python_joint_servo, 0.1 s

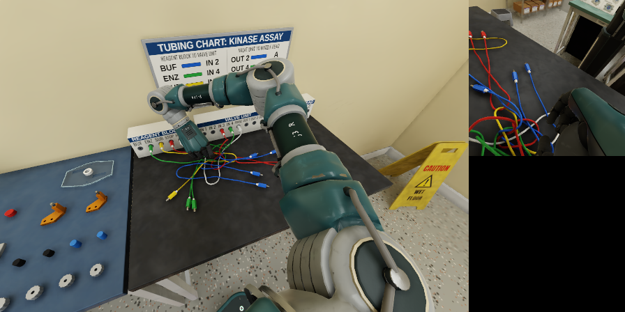R joints 102 37 -117 74 -67 109 47, 516 -272 85, 5 -33 -94, -99 11 -9, 9, tips 18 30 106, 18 64 108, 6 43 74, -10 41 65, -22 39 59. Torso joints 656. Base. Head -41 46. Camera 115 -55 528, 53 -45 -72, -65 -76 0
arm.servo_j([1.784, 0.645, -2.042, 1.294, -1.162, 1.909, 0.813])
arm.gripper.move(0.009)
arm.move_thumb(0.018, 0.030, 0.106)
arm.move_index(0.018, 0.064, 0.108)
arm.move_middle(0.006, 0.043, 0.074)
arm.move_ring(-0.010, 0.041, 0.065)
arm.move_little(-0.022, 0.039, 0.059)
torso.move(0.656)
base.move(0.000, 0.000, 0.000)
head.move(-0.707, 0.804)

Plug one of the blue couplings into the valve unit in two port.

arm.servo_j([1.776, 0.826, -2.040, 1.366, -1.053, 1.855, 1.067])
arm.move_thumb(0.018, 0.029, 0.106)
arm.move_index(0.017, 0.065, 0.107)
arm.move_ring(-0.010, 0.041, 0.066)
arm.move_little(-0.021, 0.039, 0.059)
